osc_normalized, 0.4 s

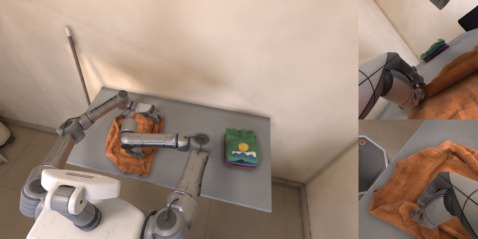R 470 26 38, -1 -62 -78, 0 78 -62, 0, tips 18 46 132, 18 62 136, 6 57 134, -11 54 131. L 735 24 31, 2 -59 -81, -3 81 -59, 0, tips 18 -48 132, 27 -62 136, 6 -62 136, -11 -55 131. Base. Camera -50 -287 1104, 60 13 -79, 22 -97 1

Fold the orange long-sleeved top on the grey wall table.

[-0.004, 0.032, -0.021, 0.163, 0.000, 0.000, 1.00, -0.025, -0.227, 0.108, 0.022, 0.142, 0.064, 0.010, 0.091, 0.036, 0.000, 0.047, 0.000, 0.000, 0.000, 0.000, 0.000, 0.000, 0.000, 1.00, 0.000, 0.000, 0.000, 0.000, 0.000, 0.000, 0.000, 0.000, 0.000, 0.000, 0.000, 0.000, 0.000, 0.000, 0.000]
